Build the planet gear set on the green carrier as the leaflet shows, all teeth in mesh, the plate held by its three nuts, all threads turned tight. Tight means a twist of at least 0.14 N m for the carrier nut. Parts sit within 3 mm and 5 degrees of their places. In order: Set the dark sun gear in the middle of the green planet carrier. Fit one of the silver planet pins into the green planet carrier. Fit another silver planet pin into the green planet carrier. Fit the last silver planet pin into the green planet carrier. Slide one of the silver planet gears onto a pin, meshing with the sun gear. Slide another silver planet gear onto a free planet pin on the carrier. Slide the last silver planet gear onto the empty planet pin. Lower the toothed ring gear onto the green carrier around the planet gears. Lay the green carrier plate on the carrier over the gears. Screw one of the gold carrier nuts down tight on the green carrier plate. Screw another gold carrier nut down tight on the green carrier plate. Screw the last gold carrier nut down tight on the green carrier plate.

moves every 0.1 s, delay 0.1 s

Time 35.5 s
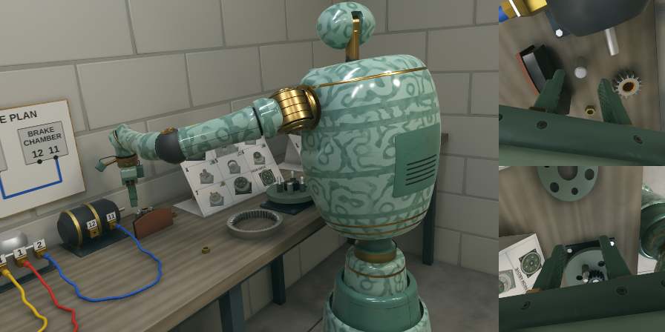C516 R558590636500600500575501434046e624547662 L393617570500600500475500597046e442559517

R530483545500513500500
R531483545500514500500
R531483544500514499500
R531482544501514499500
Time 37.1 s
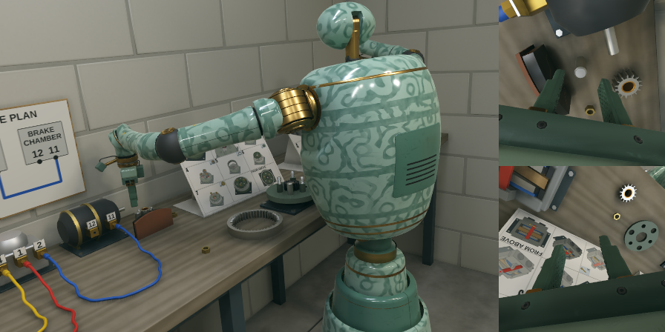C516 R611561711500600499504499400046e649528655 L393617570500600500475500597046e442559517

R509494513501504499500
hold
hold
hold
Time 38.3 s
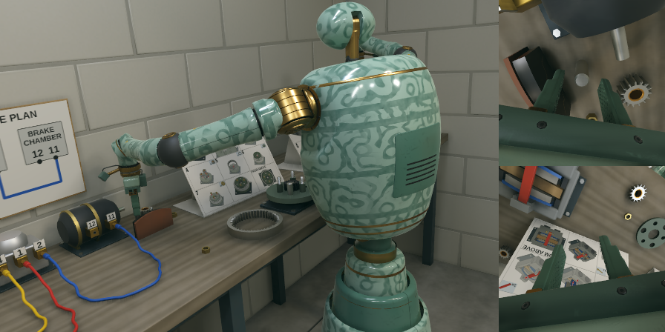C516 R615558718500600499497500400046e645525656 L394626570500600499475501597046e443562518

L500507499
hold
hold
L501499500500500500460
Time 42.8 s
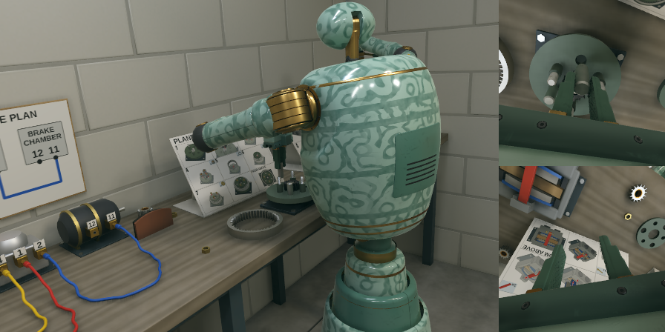C516 R615558718500600499497499400046e645525656 L516610608499600500566500575019e460565565

L499516499
L500511500
L500507500
L501506499
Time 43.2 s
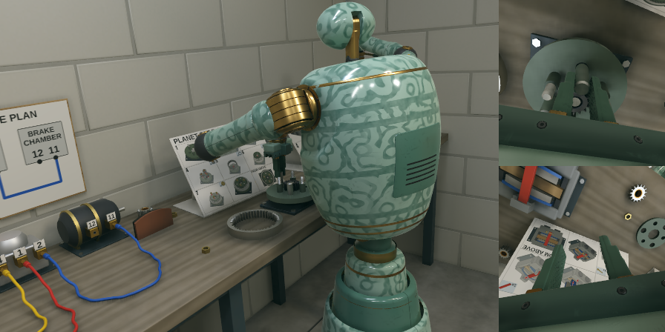C516 R615558718500600500497500400046e645525656 L516617608499600500566500575019e461571562

L501507499
L500508499
L500508499
L500505500
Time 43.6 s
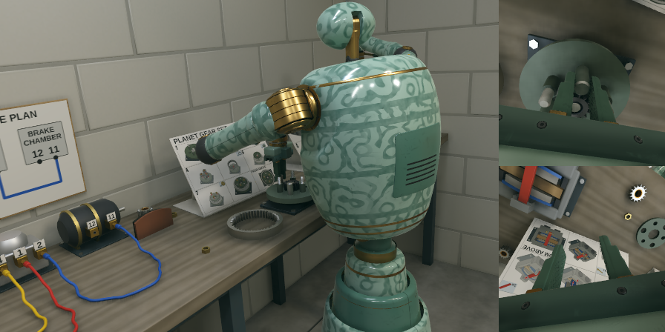C516 R615558718500600499497500400046e645525656 L516620608499600500566500575019e461574561

hold
hold
R501501487501504500500 L500500499500500500527
R502504473501509500500 L500498499
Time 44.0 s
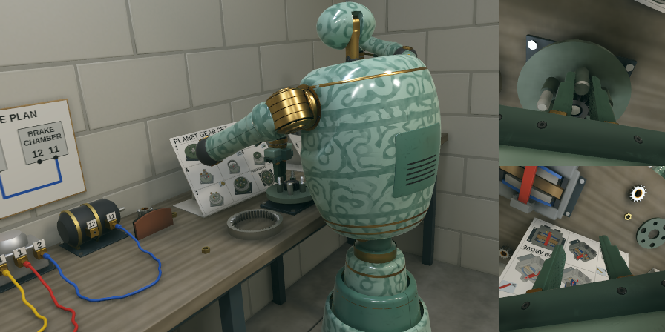C516 R615558717500600500496500400046e645525656 L516621608499600500566500575019e462575561

R504506461500514500500 L500492499
R504507453500517501500 L500484499
R503507449500518501500 L499475498
R503507447499519500500 L496469495500498500500e492477503
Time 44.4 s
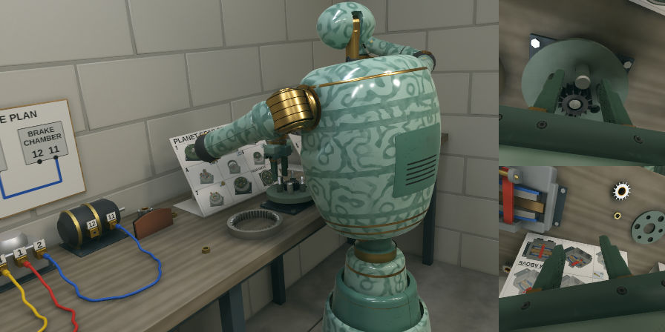C516 R616561700500600501475501403046e660531651 L515616608499600500566500575046e461572562

R504507448499518500500 L484476484500493500500e484481487
R504507450499517501500 L471487471500489500500e476487467
R502505459499514501500 L464494465500486500500e474491455
R501504470499511500500 L463496463499485500500
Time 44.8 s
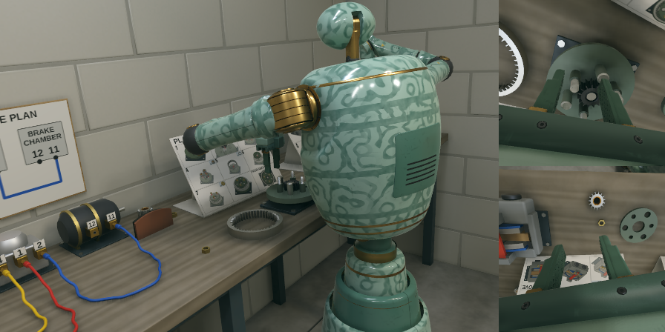C516 R617564679500600501451501413046e672536643 L507608600499600501557500582046e454564556

R501503484 L463497464499485500500
L463497465500485500500
L464497464500485500500
R500499499 L464497464499486500500
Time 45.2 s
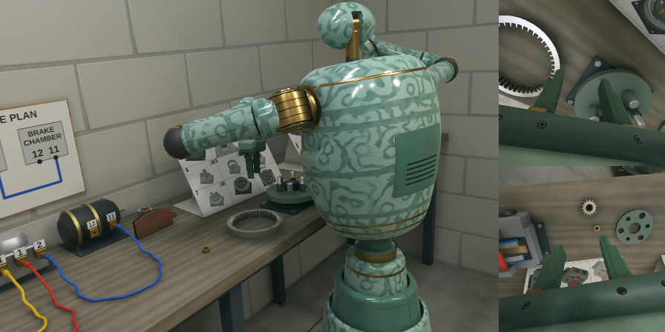C516 R617566673500600500445501416046e675538640 L490606585499600501537499593046e444560533

L464497464499486500500
L463496464499485500500
L463497465499485500500
L463497465500485500500
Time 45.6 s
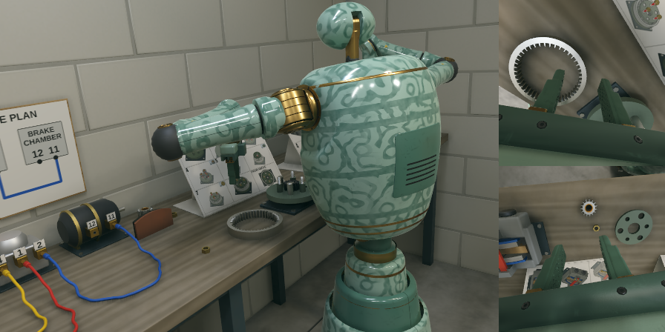C516 R617565673500600500445500416046e675538640 L474605569500600500516500599046e442554507

L464496465500486500500
L466496466500487500500
L472497473499489500500
L480498481499492500500
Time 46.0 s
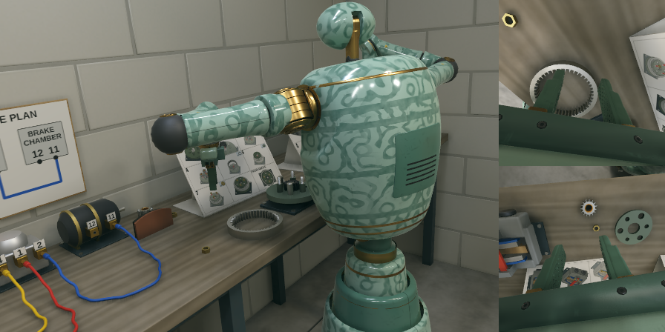C516 R617565673500600500445500416046e675538640 L459603555500600501495499600046e448544485

L490499491
L497500497500499501500
L500500499
hold
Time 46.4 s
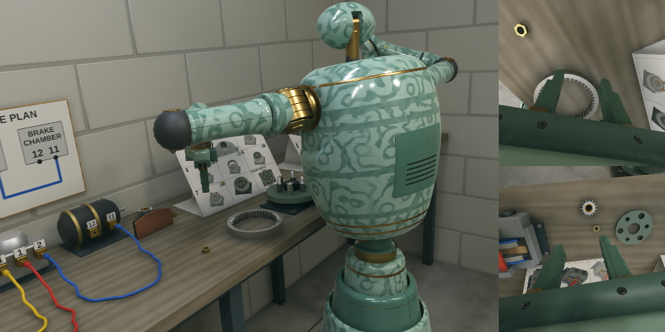C516 R617565673500600500445500416046e675538640 L455603552500600500490500599046e451541479

hold
B500502506
B501505516
B502508528
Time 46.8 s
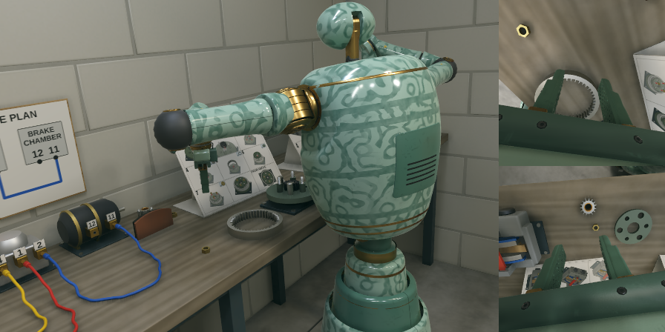C516 R616566674500600500446500416046e674538640 L455603550499600500489500599046e451541478

B502511538
B503514548
B503516557
B503518564
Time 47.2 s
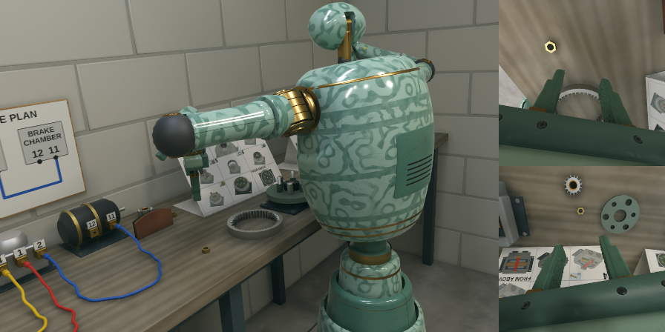C516 R593565675500600500457500410046e658538648 L449603532499600500476500597046e454541463

B503521571
B504522575
B504523578
B503523579
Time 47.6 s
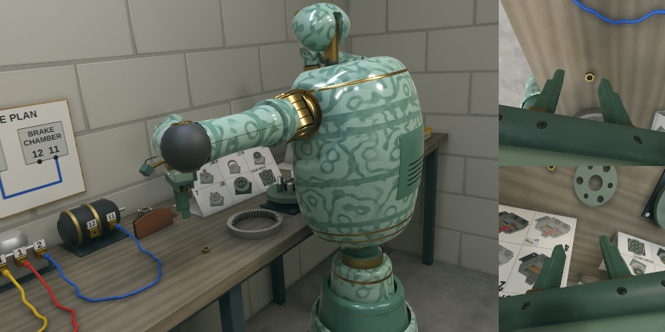C516 R554565670500600500478500403046e625537658 L444603500500600500456500590046e464541435

B503523579
B503522576
B504521571
B503519566
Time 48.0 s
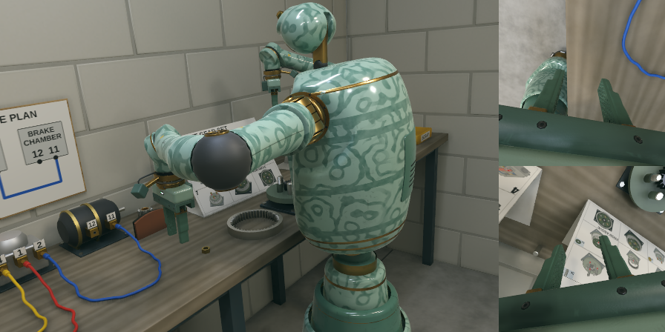C516 R515565656500600500501500400046e586537661 L447603465500600500436500577046e482541406

B503517558
B503515551
B502512541
B501509530
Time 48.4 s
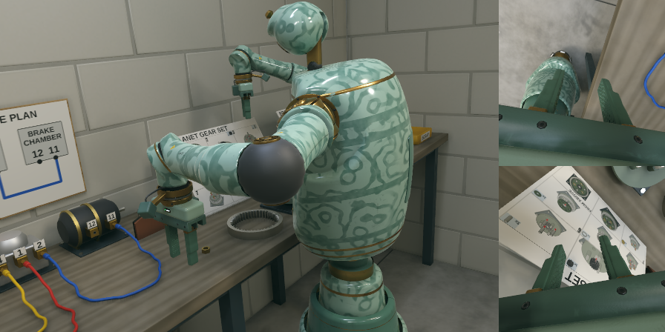C516 R489565640500600500518500402046e556537657 L455603441500600500424500565046e500541387

B501505519
hold
hold
hold
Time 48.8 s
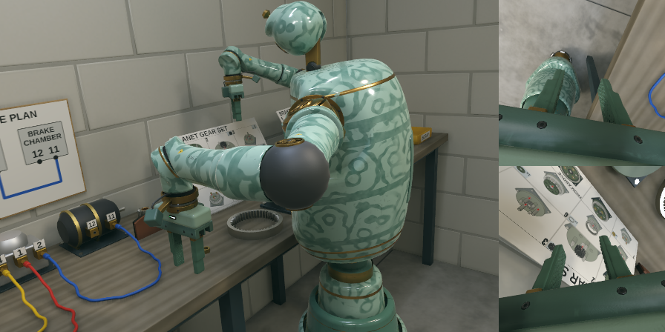C516 R482565635500600500522500403046e546537654 L458603434500600500421500562046e507541382

hold
hold
hold
hold
R499497514500503501500
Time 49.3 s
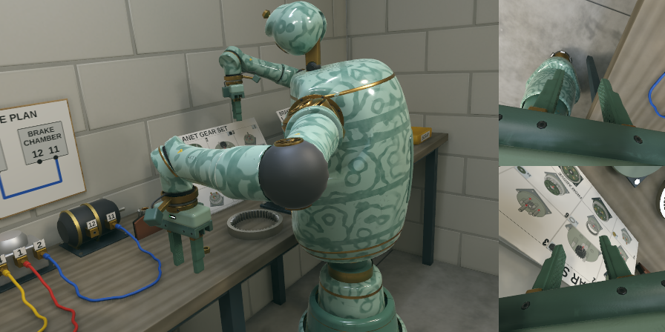C516 R483565636500600500522500403046e547537654 L457603434500600500421500562046e507541382

R498495529501507502500
R497493543501511502500
R496492551502513503500
R496493554502513503500
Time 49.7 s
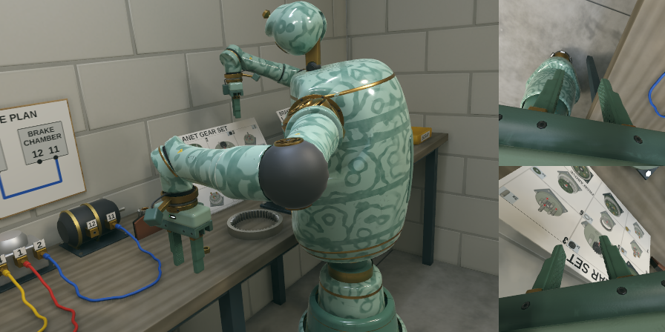C516 R482564647498600501513501401046e548537654 L458603434500600500421500562046e507541382

R497495555502513504500
R500502555502514504500
R503511553502514504500
R507521549502514504500
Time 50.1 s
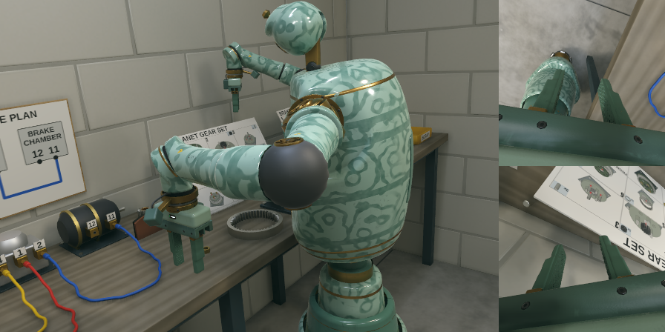C516 R481562670493600503493503400046e549537654 L457603434500600500421500562046e507541382

R510530544502514504500
R513535540501513504500
R514538539501512504500
R513539536501511504500
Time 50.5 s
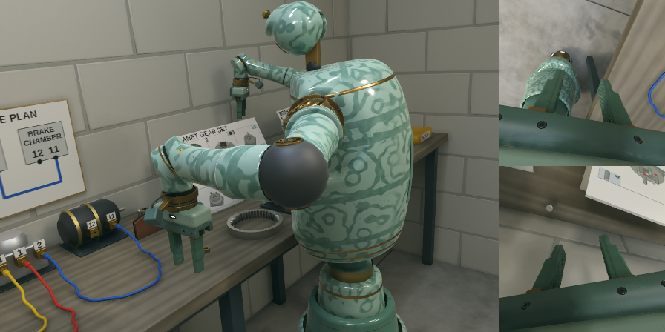C516 R485574690489599506473503404046e552540654 L457603434500600500421500562046e507541382

R511542532501511504500
R508544527501510504500
R506547521501508503500
R504549515500506502500
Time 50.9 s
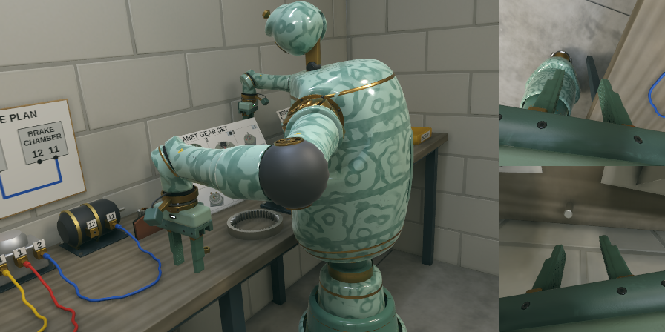C516 R489592703485598509458501409046e554543654 L458603434500600500421500562046e507541382

R501547510500504502500
R500539506501503502500
R500529503501502501500
R500516501
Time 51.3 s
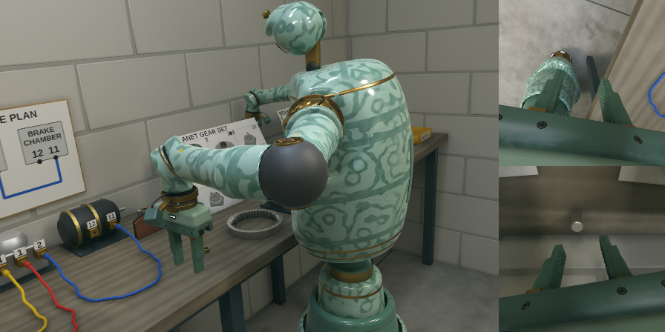C516 R490611709483598510452500412046e552546654 L457603435500600500421500562046e507541382

hold
R500500499
hold
R500502500
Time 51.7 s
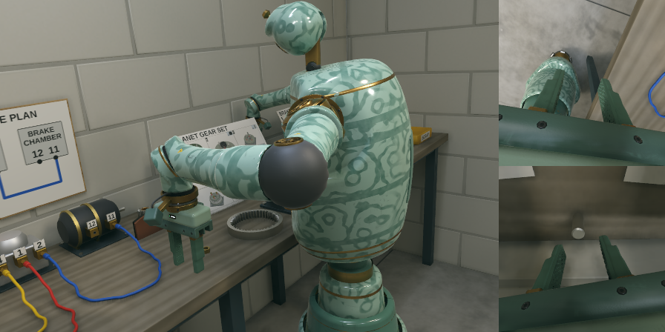C516 R490616709483598510451501413046e551547654 L457603435500600500421500562046e507541382

R501510502
R501518503
R501521503
R501520502
